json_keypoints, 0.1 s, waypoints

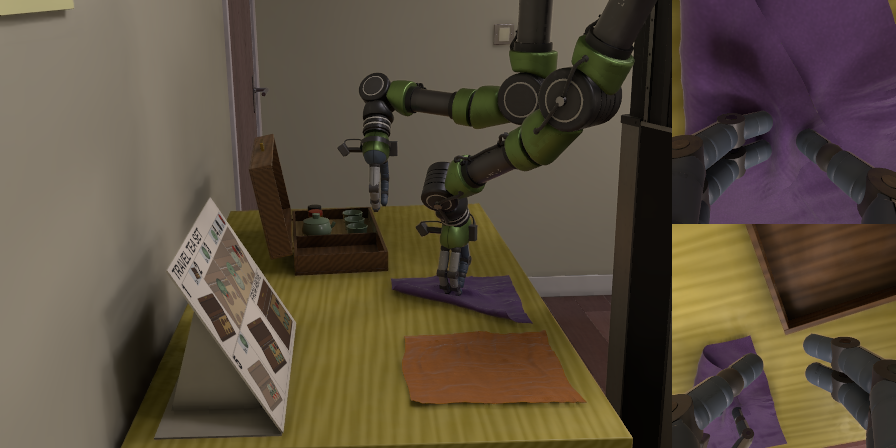R 334 -422 161, 0 0 -100, -45 -90 0, 29, tips 0 -24 145, 12 22 147, -12 23 147. L 231 -232 17, 0 0 -100, -73 -68 0, 17, tips 0 18 145, 12 -17 146, -12 -16 146. Base. Camera 907 1259 619, -26 -92 -27, -96 28 -3
{"right": {"points": [334.0, -422.1, 280.7, 344.8, -399.6, 160.8, 322.9, -443.6, 160.6], "thumb": [0.0, -23.7, 145.4], "index": [11.5, 22.3, 146.8], "middle": [-11.5, 22.6, 146.6]}, "left": {"points": [231.2, -231.6, 137.2, 217.7, -244.5, 17.3, 244.6, -219.6, 17.2], "thumb": [0.0, 17.6, 145.1], "index": [11.5, -16.6, 146.3], "middle": [-11.5, -15.8, 146.3]}, "base": [0.0, 0.0, 0.000]}

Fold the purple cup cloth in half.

{"right": {"points": [334.6, -421.3, 281.3, 345.3, -399.8, 161.2, 323.7, -443.2, 161.3], "thumb": [0.0, -23.3, 145.5], "index": [11.5, 22.2, 146.9], "middle": [-11.5, 22.5, 146.7]}, "left": {"points": [230.2, -232.1, 135.0, 222.4, -238.6, 15.0, 237.6, -224.4, 15.0], "thumb": [0.0, 9.0, 145.0], "index": [11.5, -8.2, 146.3], "middle": [-11.5, -7.7, 146.3]}, "base": [-0.2, -0.6, 0.000]}
